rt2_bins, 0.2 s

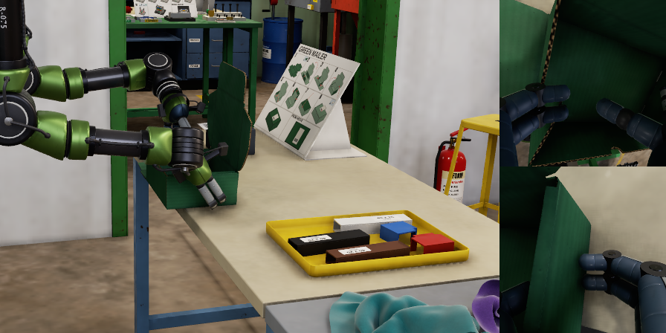R 505 -104 819, 52 32 -79, 16 -95 -28, 9, tips 0 -21 126, 12 5 128, -12 5 128. L 485 99 867, 10 -33 -94, 15 -93 34, 26, tips 0 22 129, 12 -21 131, -12 -21 130. Base. Camera -14 -1801 1384, 32 91 -26, 94 -33 3

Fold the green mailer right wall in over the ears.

0 128 128 128 128 128 128 255 128 128 128 128 127 128 128 127 128 128 128 128 128 128 128 180 128 128 128 128 128 128 128 128 129 128 128 128
